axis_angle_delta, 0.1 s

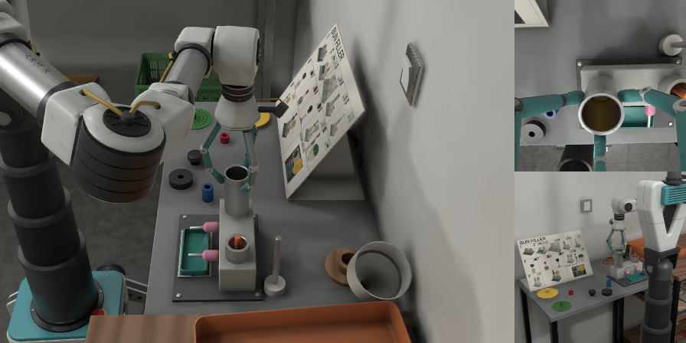R 458 -149 121, 0 0 -100, -56 -83 0, 46, tips 0 -28 199, 26 16 199, -25 15 199. Camera 397 -1047 897, 9 76 -64, 100 -9 3

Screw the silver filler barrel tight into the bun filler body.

position: -0.1 0.0 0.1; rotation: 0.00 0.01 -1.00 11.0; gripper: 3.1; thumb: 0.0 2.2 -0.6; index: -2.8 -1.8 -1.0; middle: 2.8 -1.5 -1.0
